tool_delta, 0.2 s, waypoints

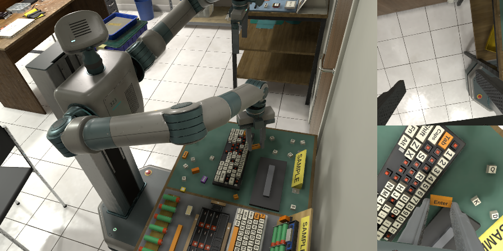R 147 904 762, 2 99 -10, 99 -1 15, 38. L 144 704 1206, 0 100 0, -38 0 -93, 128. Base. Camera 972, -9 70 71, 99 13 0

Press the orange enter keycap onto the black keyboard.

R473457501506500549498 L500500500 B500500500
